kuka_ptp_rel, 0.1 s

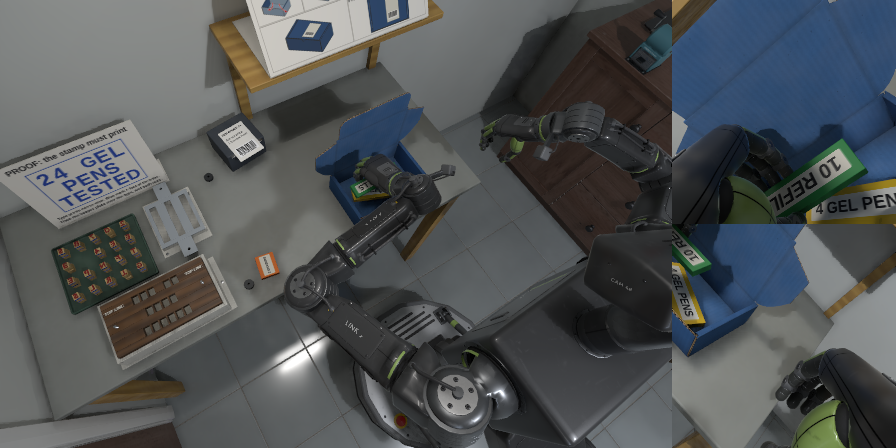R joints 36 72 -20 130 69 -81 31, 410 -292 898, 0 -1 -100, 97 25 -1, 40, tips 15 19 125, 21 74 126, 4 74 126, -12 75 122, -28 77 110. L joints 67 19 -72 110 23 -98 74, 512 7 856, 21 0 -98, -98 0 -21, 31, tips 15 -24 124, 21 -70 125, 4 -70 125, -13 -70 122, -28 -67 110. Torso joints 300. Base. Camera 179 386 1668, 31 -26 -91, -53 -85 6

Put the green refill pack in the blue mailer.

R: PTP_REL {A1 0.06, A2 -0.05, A3 -0.03, A4 0.02, A5 -0.03, A6 -0.07, A7 0.03}
R: GRIP(39.9)
L: PTP_REL {A1 -0.02, A2 -1.92, A3 -0.37, A4 -1.73, A5 -0.65, A6 -0.01, A7 0.23}
L: GRIP(15.6)
